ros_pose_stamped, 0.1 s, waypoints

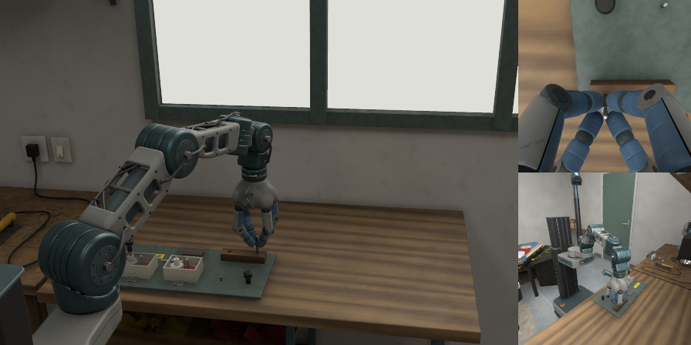R 697 -219 75, 0 0 -100, 73 68 -1, 12, tips 0 -15 158, 16 0 158, 0 16 158, -16 0 158. Camera -746 -504 853, 91 17 -38, 17 -98 -3
pose: {position: {x: 0.6970, y: -0.2188, z: 0.0747}, orientation: {x: -0.399, y: -0.917, z: 0.003, w: 0.001}}
gripper: {position: 0.0118}
thumb: {thumb_x: 0.0000, thumb_y: -0.0152, thumb_z: 0.1577}
index: {index_x: 0.0158, index_y: 0.0000, index_z: 0.1577}
middle: {middle_x: 0.0000, middle_y: 0.0156, middle_z: 0.1576}
ring: {ring_x: -0.0157, ring_y: 0.0000, ring_z: 0.1576}

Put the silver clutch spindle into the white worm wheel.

pose: {position: {x: 0.6970, y: -0.2188, z: 0.0695}, orientation: {x: -0.399, y: -0.917, z: 0.010, w: 0.001}}
gripper: {position: 0.0027}
thumb: {thumb_x: 0.0000, thumb_y: -0.0097, thumb_z: 0.1577}
index: {index_x: 0.0108, index_y: 0.0000, index_z: 0.1577}
middle: {middle_x: 0.0000, middle_y: 0.0105, middle_z: 0.1576}
ring: {ring_x: -0.0107, ring_y: 0.0000, ring_z: 0.1576}
